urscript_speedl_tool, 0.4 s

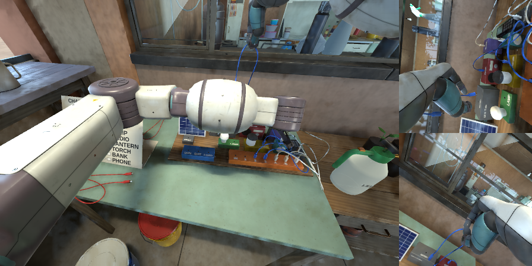R 169 95 552, 5 96 29, 14 -29 95, 0, tips 24 49 134, 28 65 136, 9 56 79. L 199 365 515, -50 69 52, -63 12 -76, 11, tips 21 -36 153, 23 -81 155, 8 -54 93. Base. Camera 584, 0 66 75, 100 0 0

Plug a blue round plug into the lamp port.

speedl(in_tool([0.000, 0.000, 0.000, 0.00, 0.00, 0.00]), a=5) # right
rq_move(255) # right
set_thumb([0.000, 0.000, 0.000]) # right
set_index([0.000, 0.000, 0.000]) # right
set_middle([0.000, 0.000, 0.000]) # right
speedl(in_tool([0.000, 0.000, 0.000, 0.00, 0.00, 0.00]), a=5) # left
rq_move(231) # left
set_thumb([0.000, 0.000, 0.000]) # left
set_index([0.000, 0.000, 0.000]) # left
set_middle([0.000, 0.000, 0.000]) # left
set_base([0.000, 0.000, 0.000])
